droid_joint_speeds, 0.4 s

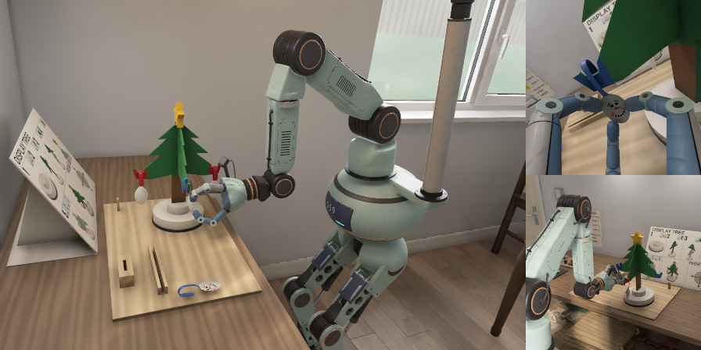R joints -8 44 130 12 -82 149, 553 31 891, 98 -7 -19, -20 -50 -84, 34, tips 0 -24 132, 23 12 132, -21 12 132. Torso joints 249. Base. Camera 799 916 1372, -42 -82 -39, -90 42 9

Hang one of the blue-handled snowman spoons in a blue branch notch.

[0.00, 0.31, -0.17, -0.01, -0.44, 0.04, 0.86, 0.000, 0.000, 0.000, 0.000, 0.000, 0.000, 0.001, 0.003, 0.000, 0.000, 0.000, 0.000, 0.000]
